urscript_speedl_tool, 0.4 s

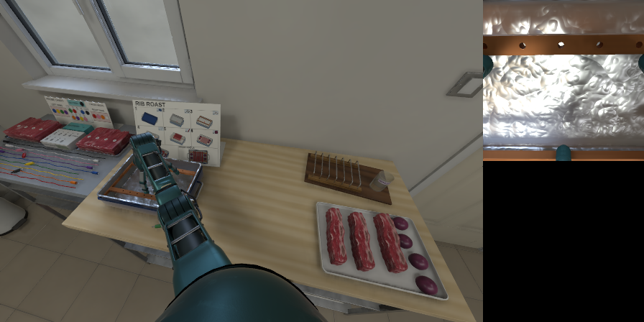R -370 602 466, -2 100 0, 74 1 -67, 146, tips 0 -82 153, 74 43 152, -66 38 156. Base. Head 0 47. Camera 668, 0 73 68, 100 0 0

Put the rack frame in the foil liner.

speedl(in_tool([0.001, 0.001, 0.092, 0.00, 0.00, 0.00]), a=5)
rq_move(0)
set_thumb([0.000, 0.000, 0.000])
set_index([-0.003, 0.000, 0.001])
set_middle([0.000, 0.000, 0.000])
set_base([0.000, 0.000, 0.000])
set_head([0.00, 0.00])
